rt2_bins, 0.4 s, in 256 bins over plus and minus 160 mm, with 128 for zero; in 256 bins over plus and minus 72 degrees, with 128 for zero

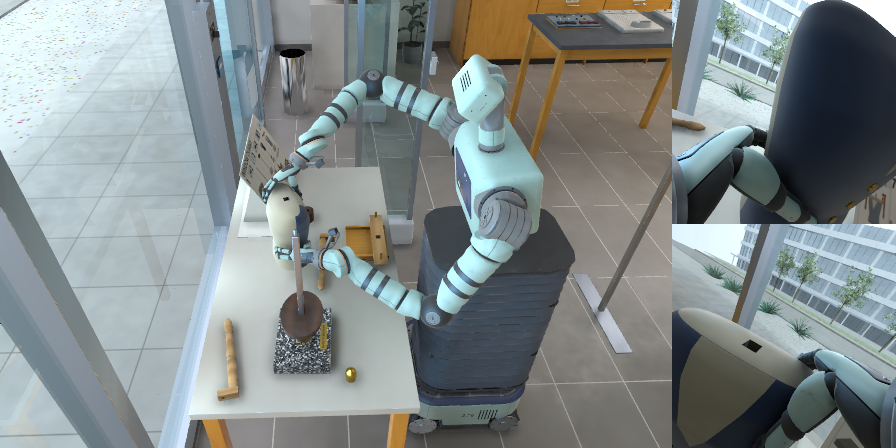R 642 -73 234, 6 37 -93, 95 26 16, 81, tips 12 -17 100, 17 93 102, 3 90 105. L 612 15 125, 31 -89 -34, -94 -33 0, 81, tips 11 8 104, 17 -92 103, 3 -90 105. Base. Camera 501 1137 1142, -1 -77 -64, -100 3 -1

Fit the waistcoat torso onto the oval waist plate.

0 114 129 199 128 128 119 0 128 128 128 128 128 128 128 128 128 119 131 200 128 127 119 29 129 128 128 128 128 128 128 128 128 128 128 128
